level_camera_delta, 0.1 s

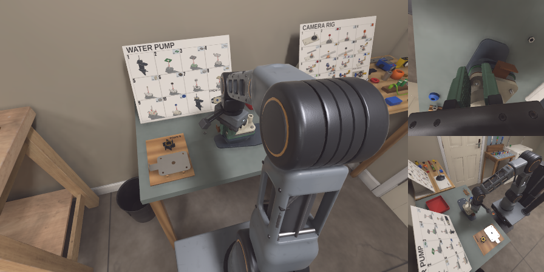R 84 495 457, 0 100 0, -71 0 71, 20. Base. Head -14 49. Camera 590, 0 75 66, 100 0 0

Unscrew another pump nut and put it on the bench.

R500499500500500500480
